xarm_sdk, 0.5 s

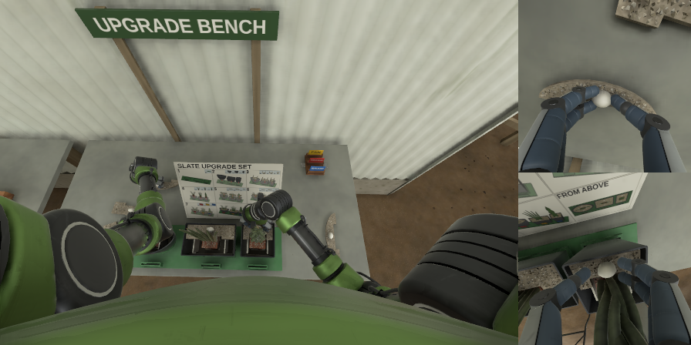R 278 13 156, -12 -5 -99, -13 -99 7, 38, tips 0 -29 146, 12 26 147, -12 26 147. L 493 499 36, 11 -6 -99, -7 100 -7, 16, tips 0 16 145, 12 -16 147, -12 -18 146. Base. Camera 95 3 1021, 43 1 -90, 2 -100 0
right.set_servo_cartesian([277.8, 13.2, 156.2, 176.1, 6.2, -7.8])
right.set_gripper_position(256)
right.move_thumb(0.0, -28.7, 145.9)
right.move_index(11.5, 26.4, 146.8)
right.move_middle(-11.5, 26.5, 146.7)
left.set_servo_cartesian([492.7, 498.9, 35.5, -176.0, 6.2, -175.5])
left.set_gripper_position(107)
left.move_thumb(0.0, 16.2, 145.0)
left.move_index(11.5, -15.9, 146.6)
left.move_middle(-11.5, -17.7, 146.3)
base.move(0.0, 0.0, 0.0)

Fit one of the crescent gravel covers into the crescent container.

right.set_servo_cartesian([321.5, -37.1, 232.0, 179.3, 5.3, -10.5])
right.set_gripper_position(243)
right.move_thumb(0.0, -27.0, 145.7)
right.move_index(11.5, 26.1, 146.8)
right.move_middle(-11.5, 26.2, 146.7)
left.set_servo_cartesian([552.8, 434.3, 93.5, -172.8, 2.6, -147.3])
left.set_gripper_position(8)
left.move_thumb(0.0, 3.5, 140.0)
left.move_index(11.5, -5.4, 142.9)
left.move_middle(-11.5, -6.6, 142.3)
